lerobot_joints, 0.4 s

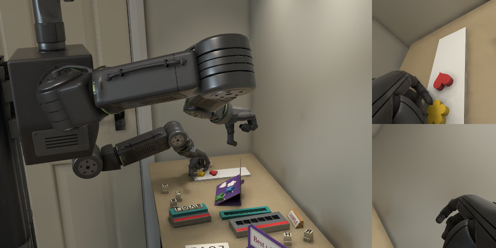R joints 108 38 -121 129 22 -59 101, 507 -52 1052, 35 13 -93, 87 31 37, 40, tips 13 3 97, 13 76 98, 5 37 62, -9 34 56, -18 33 50. L joints 2 11 -2 105 -9 -75 34, 490 286 810, 1 0 -100, -88 -48 -1, 22, tips 14 -15 91, 13 -63 92, 5 -37 62, -8 -34 55, -18 -33 50. Torso joints 774. Base. Camera 59 -1019 1408, 27 92 -28, 95 -30 -4
{"right_j1.pos": 107.9, "right_j2.pos": 38.4, "right_j3.pos": -120.9, "right_j4.pos": 128.7, "right_j5.pos": 22.1, "right_j6.pos": -58.8, "right_j7.pos": 101.0, "right_grip.pos": 50, "right_thumb_x.pos": 12.7, "right_thumb_y.pos": 3.3, "right_thumb_z.pos": 97.2, "right_index_x.pos": 12.7, "right_index_y.pos": 75.6, "right_index_z.pos": 98.5, "right_middle_x.pos": 5.4, "right_middle_y.pos": 36.6, "right_middle_z.pos": 62.2, "right_ring_x.pos": -8.7, "right_ring_y.pos": 33.5, "right_ring_z.pos": 55.6, "right_little_x.pos": -18.2, "right_little_y.pos": 33.2, "right_little_z.pos": 50.1, "left_j1.pos": 1.8, "left_j2.pos": 11.5, "left_j3.pos": -2.2, "left_j4.pos": 105.0, "left_j5.pos": -8.6, "left_j6.pos": -74.5, "left_j7.pos": 34.1, "left_grip.pos": 27, "left_thumb_x.pos": 13.6, "left_thumb_y.pos": -15.2, "left_thumb_z.pos": 90.5, "left_index_x.pos": 13.4, "left_index_y.pos": -63.3, "left_index_z.pos": 91.9, "left_middle_x.pos": 5.2, "left_middle_y.pos": -36.6, "left_middle_z.pos": 62.2, "left_ring_x.pos": -8.1, "left_ring_y.pos": -33.8, "left_ring_z.pos": 55.2, "left_little_x.pos": -17.8, "left_little_y.pos": -32.8, "left_little_z.pos": 50.1, "t1.pos": 774.1, "forward.pos": 0.0, "left.pos": 0.0, "turn_left.pos": 0.0}

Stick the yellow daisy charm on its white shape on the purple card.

{"right_j1.pos": 107.9, "right_j2.pos": 38.4, "right_j3.pos": -120.9, "right_j4.pos": 128.7, "right_j5.pos": 22.1, "right_j6.pos": -58.8, "right_j7.pos": 101.0, "right_grip.pos": 50, "right_thumb_x.pos": 12.4, "right_thumb_y.pos": 3.4, "right_thumb_z.pos": 97.8, "right_index_x.pos": 12.7, "right_index_y.pos": 75.6, "right_index_z.pos": 98.5, "right_middle_x.pos": 5.4, "right_middle_y.pos": 36.9, "right_middle_z.pos": 62.1, "right_ring_x.pos": -8.8, "right_ring_y.pos": 33.4, "right_ring_z.pos": 55.6, "right_little_x.pos": -18.0, "right_little_y.pos": 33.2, "right_little_z.pos": 50.2, "left_j1.pos": 1.7, "left_j2.pos": 11.4, "left_j3.pos": -2.3, "left_j4.pos": 104.8, "left_j5.pos": -8.7, "left_j6.pos": -74.3, "left_j7.pos": 34.2, "left_grip.pos": 18, "left_thumb_x.pos": 14.6, "left_thumb_y.pos": -20.2, "left_thumb_z.pos": 90.5, "left_index_x.pos": 14.4, "left_index_y.pos": -58.0, "left_index_z.pos": 91.9, "left_middle_x.pos": 5.2, "left_middle_y.pos": -36.6, "left_middle_z.pos": 61.4, "left_ring_x.pos": -8.1, "left_ring_y.pos": -33.6, "left_ring_z.pos": 54.6, "left_little_x.pos": -17.6, "left_little_y.pos": -32.8, "left_little_z.pos": 50.1, "t1.pos": 774.1, "forward.pos": 0.0, "left.pos": -0.1, "turn_left.pos": 0.0}
